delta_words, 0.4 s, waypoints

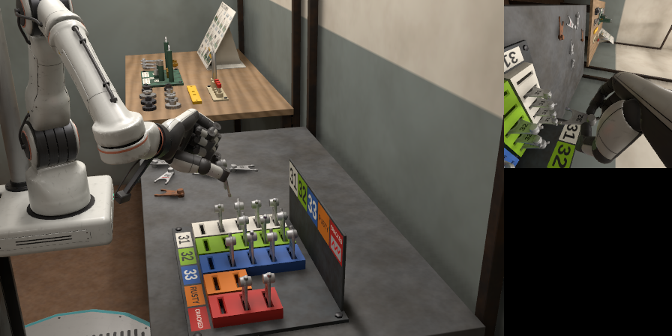R -63 476 1156, 83 51 24, -23 -7 97, 7, tips 25 46 155, 26 85 156, 9 64 89, -14 61 80, -31 60 72. Base. Camera 665, -1 38 92, 100 2 0

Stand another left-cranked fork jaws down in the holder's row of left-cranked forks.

R left 1 down 76 near 34 tipnear 4 cw 5 tipleft 7 close 7t501511495i502489495m500499500r500500500l501499500 B500500500
